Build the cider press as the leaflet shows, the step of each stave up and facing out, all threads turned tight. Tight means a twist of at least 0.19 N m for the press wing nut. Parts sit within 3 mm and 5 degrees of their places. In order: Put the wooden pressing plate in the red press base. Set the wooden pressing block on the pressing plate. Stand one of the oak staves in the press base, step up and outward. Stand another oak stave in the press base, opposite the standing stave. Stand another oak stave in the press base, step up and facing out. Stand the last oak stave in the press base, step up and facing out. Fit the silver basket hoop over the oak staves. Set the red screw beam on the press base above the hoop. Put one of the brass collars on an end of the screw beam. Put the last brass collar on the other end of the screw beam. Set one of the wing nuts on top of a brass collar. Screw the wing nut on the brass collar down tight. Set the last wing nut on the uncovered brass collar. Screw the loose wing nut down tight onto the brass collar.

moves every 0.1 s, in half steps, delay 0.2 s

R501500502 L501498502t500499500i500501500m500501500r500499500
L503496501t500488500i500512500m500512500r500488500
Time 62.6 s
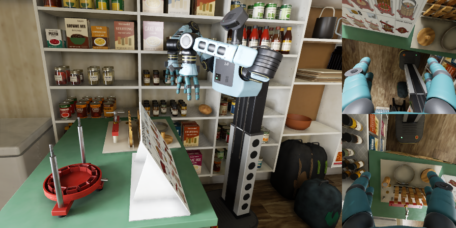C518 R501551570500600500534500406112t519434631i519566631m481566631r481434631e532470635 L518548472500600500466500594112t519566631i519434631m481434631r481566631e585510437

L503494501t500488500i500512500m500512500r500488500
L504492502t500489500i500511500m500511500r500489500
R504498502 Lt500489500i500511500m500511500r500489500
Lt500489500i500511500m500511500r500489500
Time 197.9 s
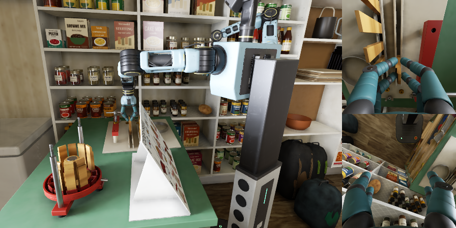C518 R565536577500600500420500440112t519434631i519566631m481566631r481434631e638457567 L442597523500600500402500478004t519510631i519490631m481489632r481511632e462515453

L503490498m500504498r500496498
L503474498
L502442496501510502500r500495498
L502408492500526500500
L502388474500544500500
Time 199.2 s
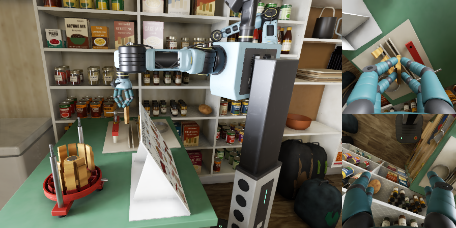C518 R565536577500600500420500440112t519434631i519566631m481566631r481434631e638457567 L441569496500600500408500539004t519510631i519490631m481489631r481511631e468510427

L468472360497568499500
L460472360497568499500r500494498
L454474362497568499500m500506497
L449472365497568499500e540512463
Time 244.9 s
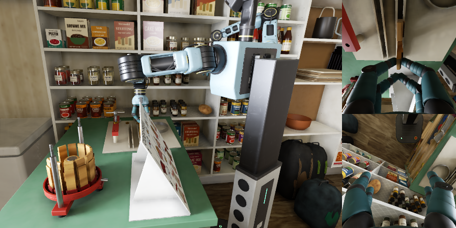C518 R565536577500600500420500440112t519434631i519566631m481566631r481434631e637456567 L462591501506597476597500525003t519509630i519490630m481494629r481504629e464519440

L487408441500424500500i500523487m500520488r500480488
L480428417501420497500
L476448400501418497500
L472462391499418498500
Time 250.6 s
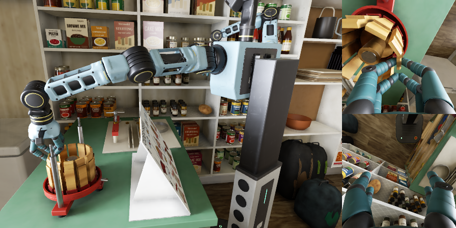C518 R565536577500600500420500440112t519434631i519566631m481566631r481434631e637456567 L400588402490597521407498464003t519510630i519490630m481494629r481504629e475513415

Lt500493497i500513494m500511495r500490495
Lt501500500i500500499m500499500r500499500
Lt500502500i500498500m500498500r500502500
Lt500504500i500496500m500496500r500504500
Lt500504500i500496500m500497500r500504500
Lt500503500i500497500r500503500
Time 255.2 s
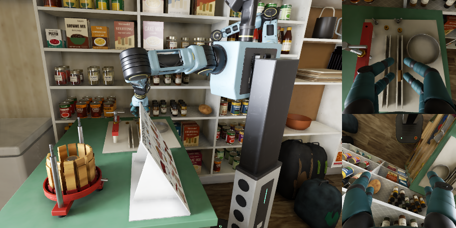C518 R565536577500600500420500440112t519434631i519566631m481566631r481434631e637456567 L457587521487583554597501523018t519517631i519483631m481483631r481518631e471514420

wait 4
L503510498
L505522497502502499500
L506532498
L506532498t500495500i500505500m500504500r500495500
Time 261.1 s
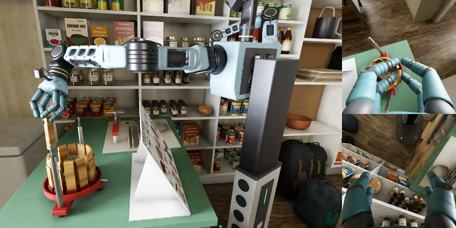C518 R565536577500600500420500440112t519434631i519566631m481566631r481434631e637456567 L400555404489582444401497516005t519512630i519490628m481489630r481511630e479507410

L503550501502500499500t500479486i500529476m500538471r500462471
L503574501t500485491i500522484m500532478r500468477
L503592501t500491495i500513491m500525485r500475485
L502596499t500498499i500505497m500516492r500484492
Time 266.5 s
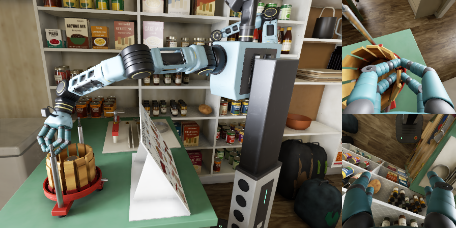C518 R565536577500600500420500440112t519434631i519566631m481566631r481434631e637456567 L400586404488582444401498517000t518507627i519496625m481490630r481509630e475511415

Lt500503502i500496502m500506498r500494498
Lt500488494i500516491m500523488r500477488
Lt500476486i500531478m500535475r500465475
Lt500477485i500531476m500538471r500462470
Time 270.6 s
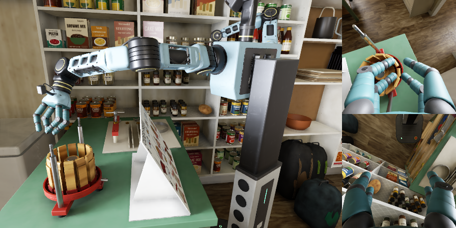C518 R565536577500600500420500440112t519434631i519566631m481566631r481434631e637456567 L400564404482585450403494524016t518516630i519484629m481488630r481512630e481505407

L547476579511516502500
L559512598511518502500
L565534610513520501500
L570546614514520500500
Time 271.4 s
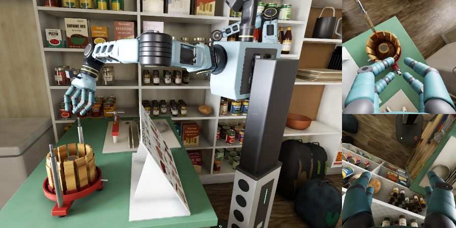C518 R565536577500600500420500440112t519434631i519566631m481566631r481434631e637456567 L414558430470589466411487543019t518517631i519482631m481483631r481516631e490502400

L571552619516520499500
L571554619518520498500
L572554620518522498500
L571554619517522496500
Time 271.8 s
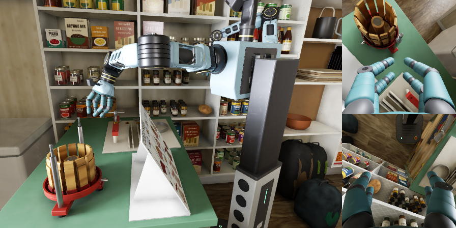C518 R565536577500600500420500440112t519434631i519566631m481566631r481434631e637456567 L425566450466591478417482553019t518517631i519482631m481483631r481516631e488503401

L571552619515522497500
L570552617515522497500
L571552619517522496500
L574552616517522496500
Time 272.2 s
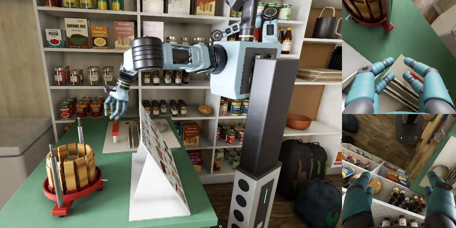C518 R565536577500600500420500440112t519434631i519566631m481566631r481434631e637456567 L436575470465593490424478561019t518517631i519483631m481483631r481516631e482506407

L577552612517522496500
L582550609515522497500
L585550607514520495500
L589550602514520495500
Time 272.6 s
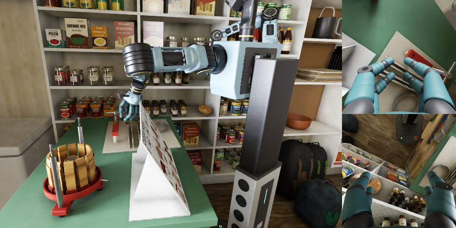C518 R565536577500600500420500440112t519434631i519566631m481566631r481434631e637456567 L448584490467594502431474568019t518517631i519483631m481483631r481516631e474511416

L592550599515522494500
L596550594515522494500e476546582
L597550593515522494500e479542587
L601550591515522494500e486546589
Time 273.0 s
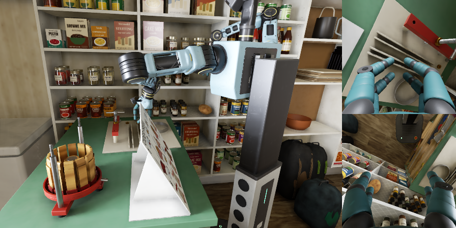C518 R565536577500600500420500440112t519434631i519566631m481566631r481434631e637456567 L462593508470594513439470574019t518517631i519483631m481483631r481516631e468518429

L601550588514522493500
L593552580513520494500
L581552569511518495500
L556552547509514496500
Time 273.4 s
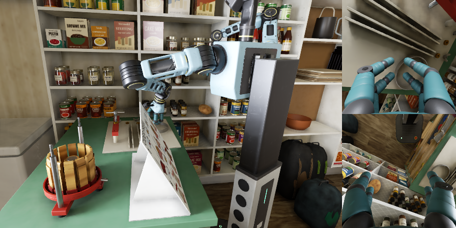C518 R565536577500600500420500440112t519434631i519566631m481566631r481434631e637456567 L478602524475594524448466578019t518517631i519483631m481483631r481516631e465526444

L532548526507510495500
L516534509505506497500
hold
hold
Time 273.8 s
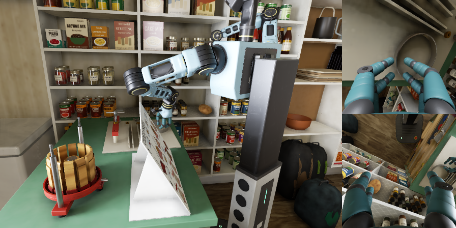C518 R565536577500600500420500440112t519434631i519566631m481566631r481434631e637456567 L489611534480593531454463581019t518517631i519483631m481483631r481516631e466534453

hold
hold
hold
hold
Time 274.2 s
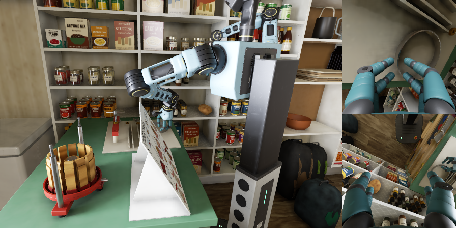C518 R565536577500600500420500440112t519434631i519566631m481566631r481434631e637456567 L490613535481593532454463581019t518517631i519483631m481483631r481516631e467535453

L499500498
hold
hold
hold
L494510502
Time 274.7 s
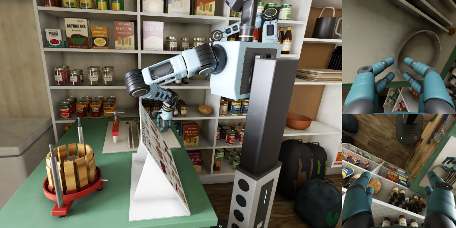C518 R565536577500600500420500440112t519434631i519566631m481566631r481434631e637456567 L489613535481593532454463581019t518517631i519483631m481483631r481516631e467535453

L491520504
L491528504
L494532502t500494500i500504500m500505500r500495500
L498526501
L502516499t500494500i500505500m500505500r500495500
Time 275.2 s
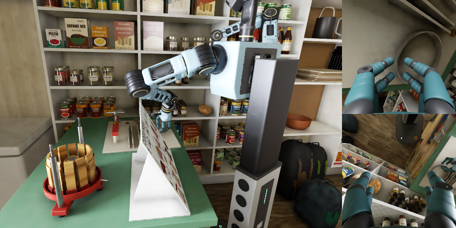C518 R565536577500600500420500440112t519434631i519566631m481566631r481434631e637456567 L488616535481593532455463581019t518517631i519483631m481483631r481516631e467536454

L502506499t500494500i500505500m500505500r500495500
Lt500494500i500504500m500505500r500495500
Lt500494500i500504500m500505500r500495500
Lt500500499i500504500m500501500r500495500
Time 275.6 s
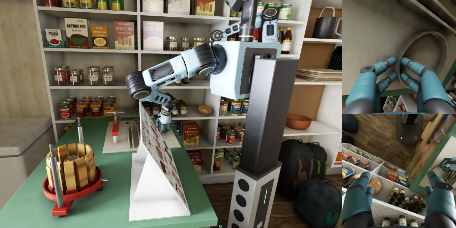C518 R565536577500600500420500440112t519434631i519566631m481566631r481434631e637456567 L488619535481593532454463581006t518510631i519488631m481489631r481511631e467537455

Li500504500r500499499
Lt500491497i500507497m500510496r500491496
Lt500480491i500523487m500525486r500475485
Lt500471483i500535474m500537473r500463472
L502496499t500471479i500538469m500540467r500461467
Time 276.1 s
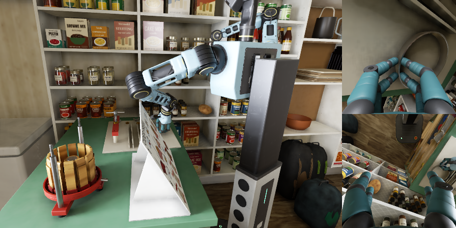C518 R565536577500600500420500440112t519434631i519566631m481566631r481434631e637456567 L488619535481593532454463581000t518508631i519492631m481491631r481508631e467537455

L502490499t501471480i500537470m500539468
L502482499m500538469
L502474499t501472481
L502472499r500461467
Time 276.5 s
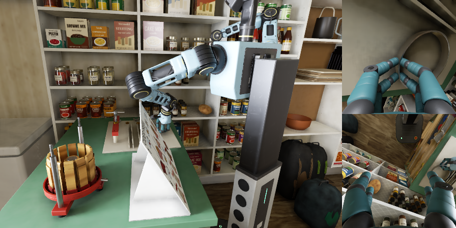C518 R565536577500600500420500440112t519434631i519566631m481566631r481434631e637456567 L488619535482593532454463581000t518505631i519493630m481493630r481506631e467537455

L502470499
L502462499503496501500
L502448499503492501500e492478498
L502426499501482502500
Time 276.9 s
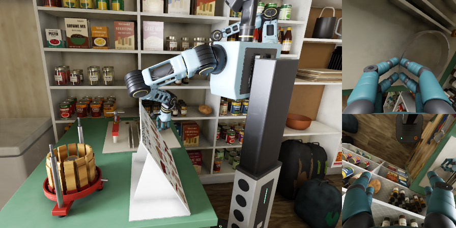C518 R565536577500600500420500440112t519434631i519566631m481566631r481434631e637456567 L488615535482593532454463581000t518505631i519493630m481493630r481506631e467535454

L504404499501472502500
L503386501501464502500
L502376499501462502500
L495380493501462502500
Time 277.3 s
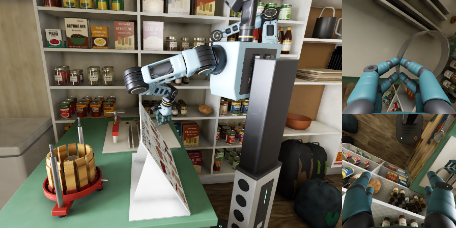C518 R565536577500600500420500440112t519434631i519566631m481566631r481434631e637457567 L488604535479593531448463577000t518505631i519493630m481493630r481506631e465532453

L487392487500464500500
L471410479501466502500
L455426470501468502500
L437442458501468502500
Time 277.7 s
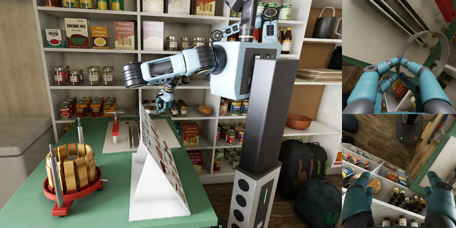C518 R565536577500600500420500440112t519434631i519566631m481566631r481434631e637457567 L487585535473593526432462563000t518505631i519493630m481493630r481506631e464527454

L418454444501464502500e500464437
L406464433501460502500e505462426
L398468424501456502500
L398470417499456503500
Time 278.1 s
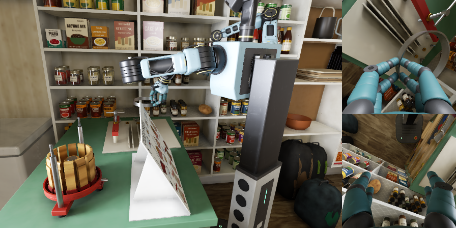C518 R565536577500600500420500440112t519434631i519566631m481566631r481434631e638457567 L477575528468593520422462549000t518505631i519493630m481493630r481506631e463521447

L402468409499454503500
L411466401499454503500
L422466393499454503500
L436466384499454503500
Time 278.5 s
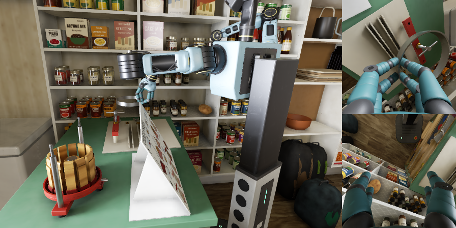C518 R565536577500600500420500440112t519434631i519566631m481566631r481434631e637456567 L459570515464592512412462528000t518505631i519493630m481493630r481506631e466516433

L448466378499454503500
L458466374499456503500
L465466371499456503500m500537470r500461466
L469468369498454501500e564478427
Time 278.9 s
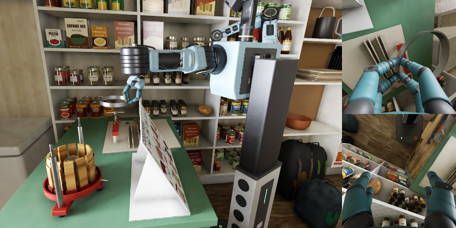C518 R565536577500600500420500440112t519434631i519566631m481566631r481434631e637456567 L447564496462592502408462504000t518505631i519493630m481493630r481506631e472510419

L472468369498454501500
L472468369498454501500
L472468369498456501500
L472468369497456502500
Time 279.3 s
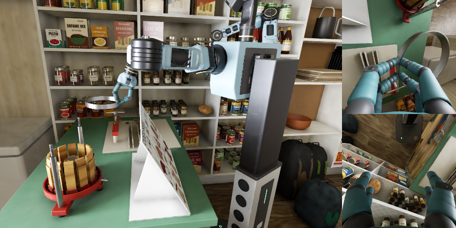C518 R565536577500600500420500440112t519434631i519566631m481566631r481434631e637456567 L440559474462592492410462480000t518505631i519493630m481493630r481506631e484505405

L473466368497454502500
L472466369498454504500
L472466369499454503500e550496473
L473472375498458501500
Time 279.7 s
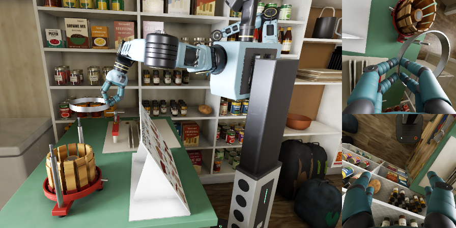C518 R565536577500600500420500440112t519434631i519566631m481566631r481434631e637456567 L435554452466592482418461457000t518505631i519493630m481493630r481506631e495502397

L477478388498462501500
L482492406497468502500
L485508425497472502500
L489530445497478502500
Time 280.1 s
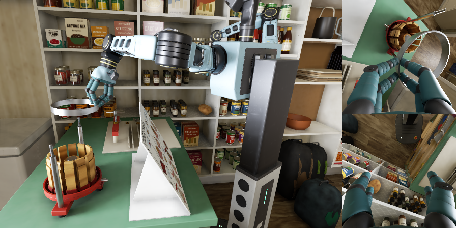C518 R565536577500600500420500440112t519434631i519566631m481566631r481434631e637457567 L430550431471592475431462438000t518505631i519493630m481493630r481506631e503501393

L492552460498484501500
L496574473
L501592487e494508502
L504596495e488514503
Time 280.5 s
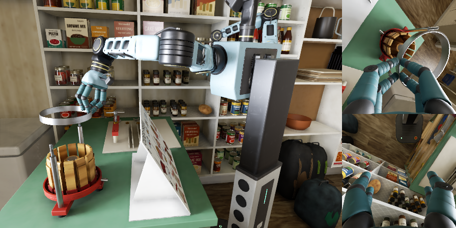C518 R565536577500600500420500440112t519434631i519566631m481566631r481434631e637457567 L427554420475592470441461430000t518505631i519493630m481493630r481506631e504500392

L504588499
L506570501
L506548501
L506528501
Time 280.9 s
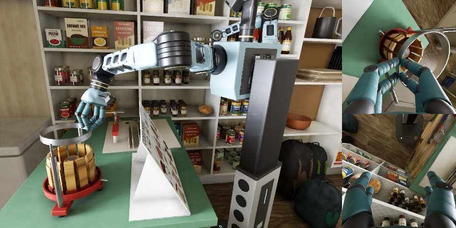C518 R565536577500600500420500440112t519434631i519566631m481566631r481434631e637456567 L427570418475592469442461429000t518505631i519493630m481493630r481506631e503502393

hold
hold
hold
L503496501498500501500
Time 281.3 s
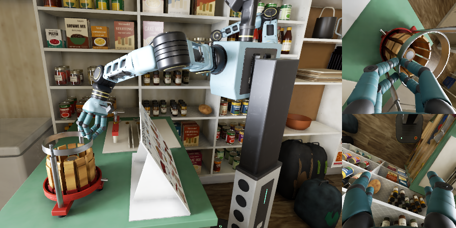C518 R565536577500600500420500440112t519434631i519566631m481566631r481434631e637456567 L427577418475592470442461429000t518505631i519493630m481493630r481506631e501502393

hold
hold
L503498498503500498500
L502500496507500493500
